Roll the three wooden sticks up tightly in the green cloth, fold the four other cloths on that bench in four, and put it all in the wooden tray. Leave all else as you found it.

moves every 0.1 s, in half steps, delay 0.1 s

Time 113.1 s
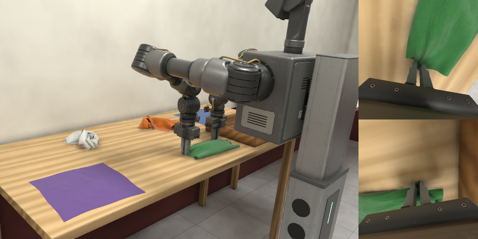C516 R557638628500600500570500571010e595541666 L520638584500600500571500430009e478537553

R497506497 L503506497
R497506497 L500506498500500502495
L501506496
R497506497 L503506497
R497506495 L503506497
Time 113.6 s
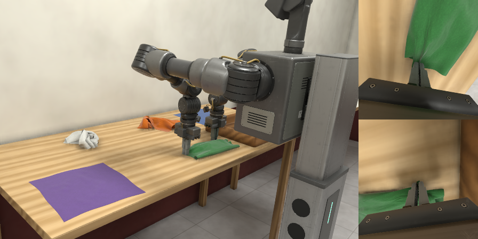C516 R556638628500600501570500571005e594541666 L521638584500600501571501430002e478537553

R497506495498500500495 L503506497
hold
hold
hold
hold
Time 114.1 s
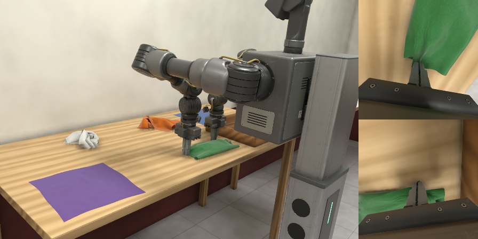C516 R556638627500600500570500571002e594541665 L521638583500600501571501430002e479537553

hold
R500500498 L501502496
R503492497 L501496496
R505478495 L503486495
R508464492 L505474495
R513452489 L508466492
R515448487 L509462490
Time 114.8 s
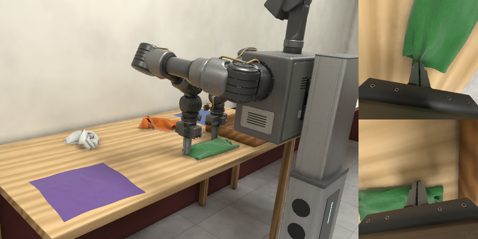C516 R556634627500600500570500571002e594538666 L522635583500600500571500430002e479535553

R520450484e504456499 L511462488e501464496
R526454479e501446494 L516466485e504466499
R530458477e502440492 L519468482
R531458475e504446493 L522470479
R533462473 L522472477
